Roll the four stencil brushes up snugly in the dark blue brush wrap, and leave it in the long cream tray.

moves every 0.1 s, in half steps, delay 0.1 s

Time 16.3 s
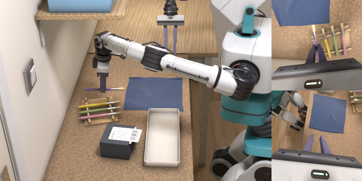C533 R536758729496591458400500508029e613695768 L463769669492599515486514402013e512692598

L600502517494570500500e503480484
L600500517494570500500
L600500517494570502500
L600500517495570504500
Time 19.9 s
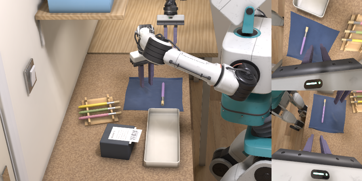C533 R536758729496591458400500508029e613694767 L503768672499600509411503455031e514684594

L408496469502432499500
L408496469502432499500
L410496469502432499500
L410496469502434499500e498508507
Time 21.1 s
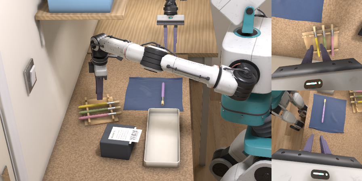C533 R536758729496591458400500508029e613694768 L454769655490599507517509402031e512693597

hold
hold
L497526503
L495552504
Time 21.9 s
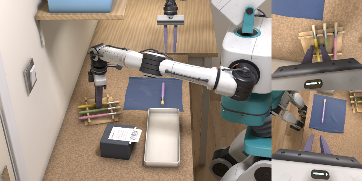C533 R536758729496591458400500508029e613694768 L452781656490599507518509402031e510700598

hold
hold
hold
L500496500
L500474500e505480502
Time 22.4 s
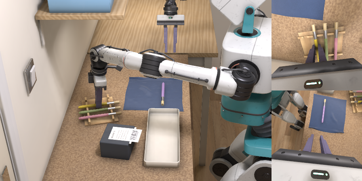C533 R536758729496591458400500508029e613694767 L452781656490599507518509402013e510700598

L504450501500504500500
L527442509498518501500
L552450515497534499500
L578470523497552499500
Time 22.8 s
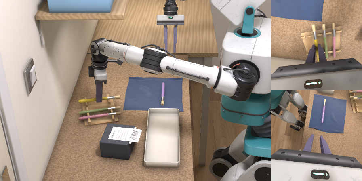C533 R536758729496591458400500508029e613694767 L456771657490599507508508401013e512692596

L597490527497564499500e505466473
L605500532497570499500e507472483
L605500532496570499500
L605500532496570501500
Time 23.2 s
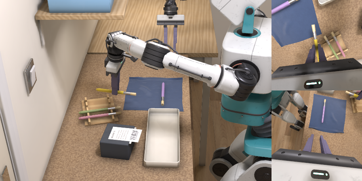C533 R536758729496591458400500508029e613694767 L477769663494599509460506409013e513686591

L605500532498570501500
L604500530498570501500e506488511
L604502530498570501500e507488519
L605502532498570501500e507494525
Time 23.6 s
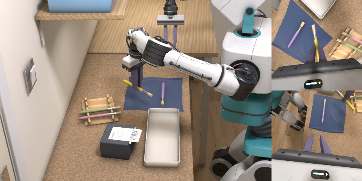C533 R536758729496591458400500508029e613694767 L497769669496600509423503437013e514683592

L603508531498568501500
L596524529499564503500
L586540526499558503500
L567542521500544500500
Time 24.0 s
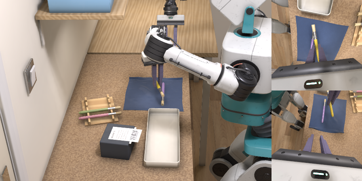C533 R536758729496591458400500508029e613694767 L522773677499600508401500490013e515685601

L543532514500528500500e502512523
L521516505502514499500e502502512
hold
L500500500500500500500
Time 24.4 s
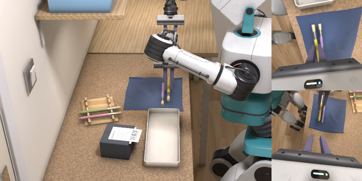C533 R536758729496591458400500508029e613694767 L531778679501600509400500509013e516686604

hold
L500502500
L500512500
L500524500
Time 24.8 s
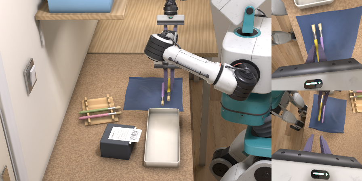C533 R536758729496591458400500508029e613694768 L531779679501600508400500509013e516687604

L498528501
L500526500500500500510
L500514500500500500507
hold
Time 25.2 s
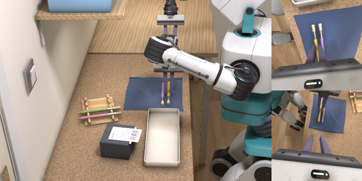C533 R536758729496591458400500508029e613694768 L531784679501600508400500509013e515690605

hold
hold
hold
L500496500
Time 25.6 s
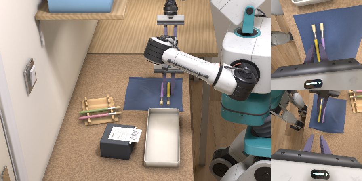C533 R536758729496591458400500508029e613694768 L530784679501600508400500509020e515690605

L500476500
L497450499500498500500
L487434494500492500500e508464480
L472432487500480500510
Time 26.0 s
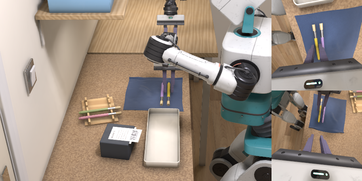C533 R536758729496591458400500508029e613694768 L530777679501600508400500507020e516685603

L442454474498460501500
L414480463496442499500
L402492459497434499500e494494466
L402494457497432499500e497494469
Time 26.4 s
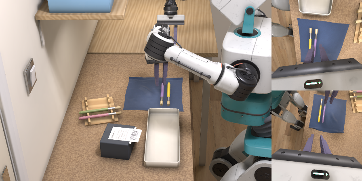C533 R536758729496591458400500508029e613694767 L518769674498600507402500479030e516682597

L402496457497432499500e496500476
L401496455496432499500e496504482
R500500500 L401496455497432499500e495506487
L402496457497432499500e494512494
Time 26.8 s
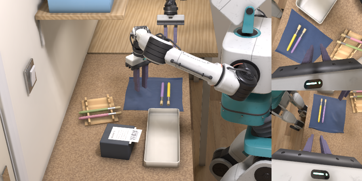C533 R536758729496591458400500508029e613694767 L496767664497600504426500433030e515682591

L402496457497432499500e494516500
L402498457497434499500e495518508
L404500458499436498500e493522515
L409504460499438498500
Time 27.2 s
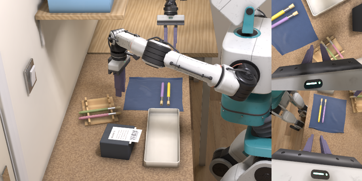C533 R536758729496591458400500508029e613694768 L474767655498600501469500405030e513685591

L419510465499444498500
L432514471500454500500
L455510482501472502500
L478504491501486502500
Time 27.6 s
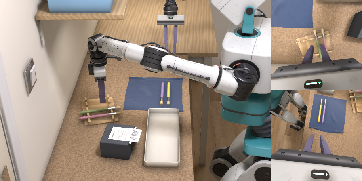C533 R536758729496591458400500508029e613694768 L455769646501600500514500401030e511695597

hold
hold
hold
hold
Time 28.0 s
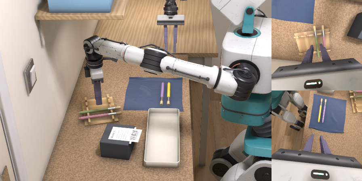C533 R536758729496591458400500508029e613694768 L454769646500600500518500402030e511695597

L498526501
L498552501
L500560500
L500550500500500500478
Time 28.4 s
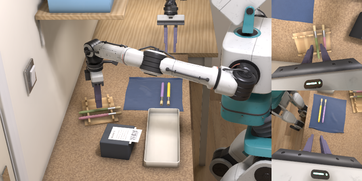C533 R536758729496591458400500508029e613694768 L454775646500600500518500402030e511698597

L500528500
L500508500
hold
hold
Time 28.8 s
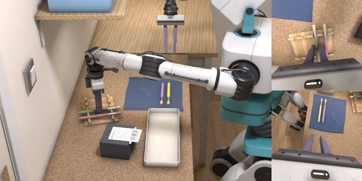C533 R536758729496591458400500508029e613694768 L454782646500600500518500402013e510702597

L500500500
L500496500
L500474500
L505450502500504500500
L527442511500518500500
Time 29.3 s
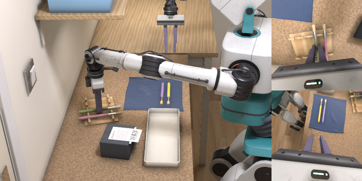C533 R536758729496591458400500508029e613694768 L454778646500600500517500402013e510699596

L554450521497534499500
L582470532497552499500e511450477
L604490541499566498500e510456475
L614500544501570497500e508468482
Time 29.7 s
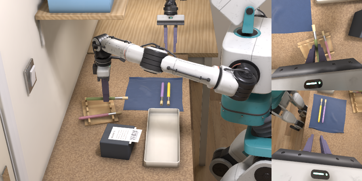C533 R536758729496591458400500508029e613694768 L468769651499600499486499401013e512688591

L614500544501570497500
L614500544499570498500
L612500547499572498500
L612502547499572498500e509488524
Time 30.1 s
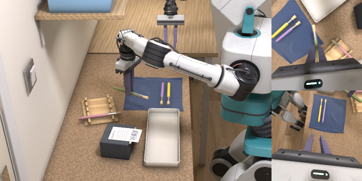C533 R536758729496591458400500508029e613694767 L490769660499600499442499418013e513685591

L614502544501570497500e511486530
L614502544501570497500
L610508545499568498500
L602526542499564498500
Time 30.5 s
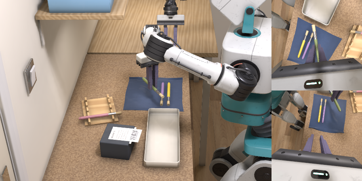C533 R536758729496591458400500508029e613694767 L518769671500600500406500467013e516683600

L589540536502556499500
L566540525502542499500e509516542
L545530518500528500500
L522516509499514498500
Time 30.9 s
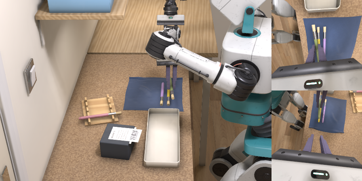C533 R536758729496591458400500508029e613694767 L534776677500600500400500502013e518686608

hold
hold
hold
hold
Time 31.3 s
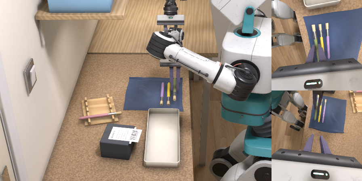C533 R536758729496591458400500508029e613694767 L537778679500600499400500509013e518687610

L500514500
L500528500501500502500
L494528500
L485518501
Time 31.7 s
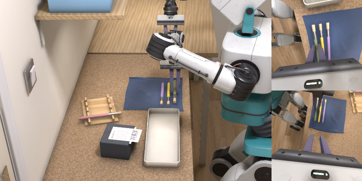C533 R536758729496591458400500508029e613694768 L537783679500600500400500508013e517689611

L481512500
L481508500500500500510
L488504502500500500507
hold
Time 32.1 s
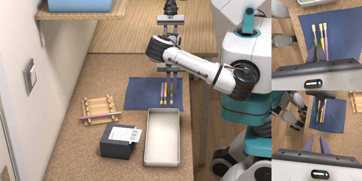C533 R536758729496591458400500508029e613694768 L533785679500600500400500508013e517691611

hold
hold
hold
L500496500
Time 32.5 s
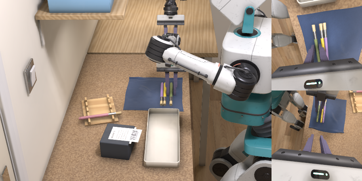C533 R536758729496591458400500508029e613694768 L533785679500600500400500509020e517691611

L500474500
L497450499500498500500e506468487
L489434493500492500500
L473432484500482500510
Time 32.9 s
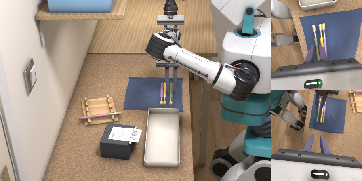C533 R536758729496591458400500508029e613694768 L532775678500600500400500506020e518686608

L442452468500462500500
L415478452500442500500
L399492445500434500500e487492441
L397496444500432500500e491494446
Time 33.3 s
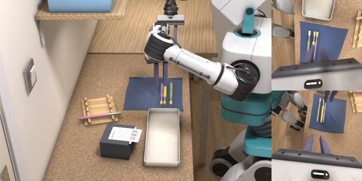C533 R536758729496591458400500508029e613694768 L518768671500600500403500474030e516683599

L399496443500432500500e492500450
L399494443500432500500e493502458
L399494443500432500500e494504466
L399496443498432501500e494508472
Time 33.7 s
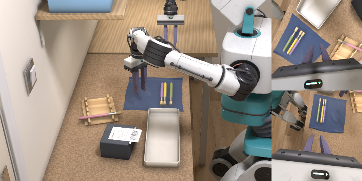C533 R536758729496591458400500508029e613694768 L493767657500600500435501424030e514683586

L399498445498432501500e495510481
L399496445501432502500e493512488
L401500444499434503500e494516494
L406504447498438501500e493522505
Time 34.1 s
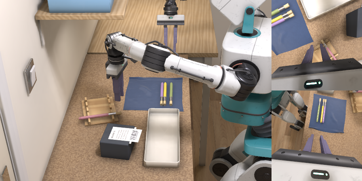C533 R536758729496591458400500508029e613694768 L473766646500600500475500403030e513685583

L418510455500446500500e493524511
L431514463501454502500
L456510478499472503500
L480506490499488503500
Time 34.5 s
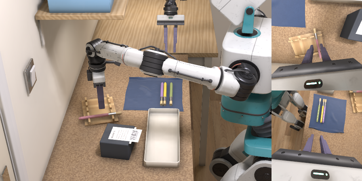C533 R536758729496591458400500508029e613694768 L456769636501600500515500401030e511692586

L493502498499496503500
L497500499
L500500500500500500500
hold
L500504500
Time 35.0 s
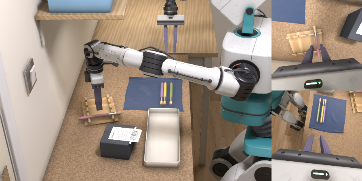C533 R536758729496591458400500508029e613694768 L455769636500600500517500402030e510692586

L500526500
L499550498
L499556498e493534492
L499550498500500500478
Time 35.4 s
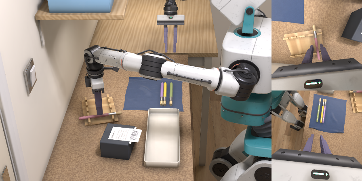C533 R536758729496591458400500508029e613694768 L455778635500600500517500402030e509697585

L500530500
hold
hold
hold
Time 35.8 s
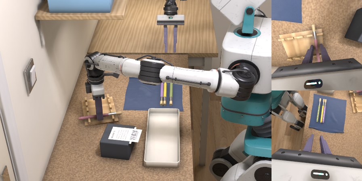C533 R536758729496591458400500508029e613694768 L455782635500600500517500402013e509699585

hold
L500496500
L500472500
L505450502500502500500
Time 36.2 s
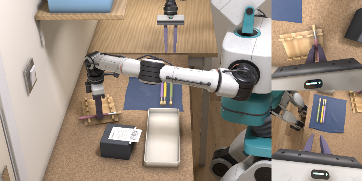C533 R536758729496591458400500508029e613694768 L455781635500600500517500402013e509699585

L528442513500516500500
L557450528500534500500
L586470544500552500500e511460483
L606490553499566498500e509470490
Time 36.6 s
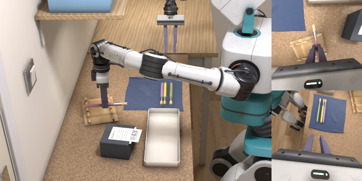C533 R536758729496591458400500508029e613694768 L463769640499600500499500400013e510692582

L615500559499570498500e507478502
L615500561501572497500e506484511
L617500560501572497500e505488519
L617500558499572498500e505490530
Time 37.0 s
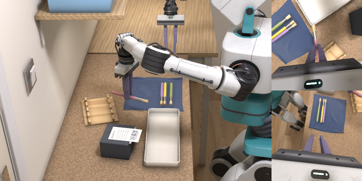C533 R536758729497591458400500508029e613694767 L492769654499600500442500419013e512686583

L615500559499570498500e506492540
L615502561499570498500e507496549
L615504559501572497500e510498556
L612510557501570497500
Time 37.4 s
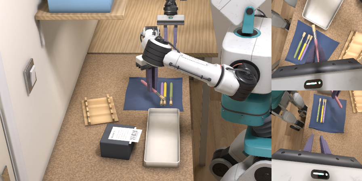C533 R536758729497591458400500508029e613694767 L514769666500600499411499455013e514684591

L604526552500562500500
L591540546500554500500
L566538536502542499500
L544528522502528499500
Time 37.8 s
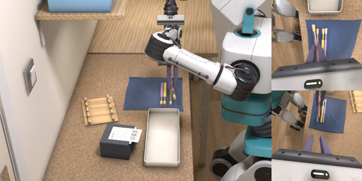C533 R536758729496591458400500508029e613694767 L536775676499600499400499499013e516687606

L522516509501512497500
hold
L498500501500500500500
hold
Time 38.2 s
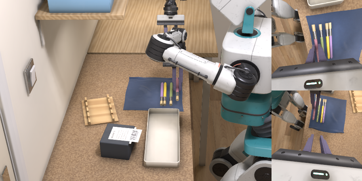C533 R536758729496591458400500508029e613694767 L540778678500600500400500508013e517690610

L500502500
L497514499
L497526499e499506504
L494526500
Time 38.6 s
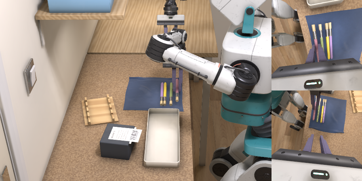C533 R536758729496591458400500508029e613694767 L540780678500600500400500508013e517690610

L488518502
R500500500 L484512502
L484508502500500500510
L490504502500500500507
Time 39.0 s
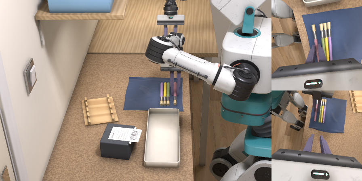C533 R536758729496591458400500508029e613694768 L537784679500600500400500508013e516693611

hold
hold
hold
hold
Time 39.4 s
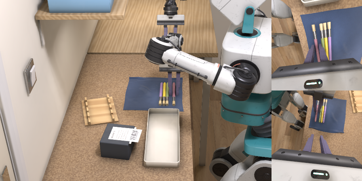C533 R536758729496591458400500508029e613694768 L536785679500600500400500508020e516693611

L500496500
L500474500
R502502495502500499500 L501452496500500500508
R512516474511500500500 L506446468
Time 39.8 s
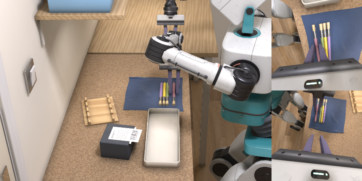C533 R536758729497591458400500508029e613694767 L536779678500600500400500508020e516690609

R523534451523500498500 L513454436e493460439
R533552426535500496500 L517476405e489464417
R539564414544500497500 L521500388
R537568425542500498500 L520522408
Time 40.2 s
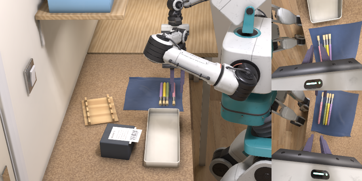C533 R542767716498597478400500508029e610691766 L539773663499600500400499508028e515684598

R529564445533502497500 L516534439
R518546468518502498500 L511528466
R508522487508500499500e472488482 L505516483
R503506497
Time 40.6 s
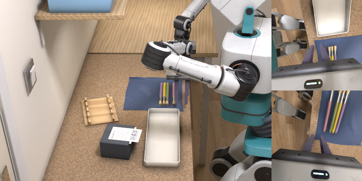C533 R547779706500600499400500509029e596686759 L542779651500600500400500508028e513685587

hold
R500500500500500500500
hold
hold
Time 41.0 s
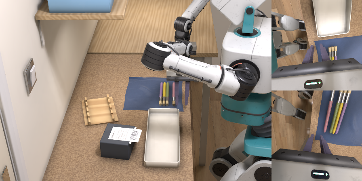C533 R547779706500600500400500508029e594684758 L542779650500600500400500508028e513685587

R496516499 L497518499
R493532498 L493532498
R493532498 L494532500
R497524499500500500494 L498524501500500500494
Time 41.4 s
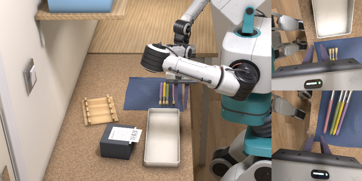C533 R546784705500600500400500508029e592687757 L541784650500600500400500508028e512688587

R498514501 L497514499
R496506501500500500472 L496508499500500500490
R494506500 L496508499500500500490
L494508500500500500490
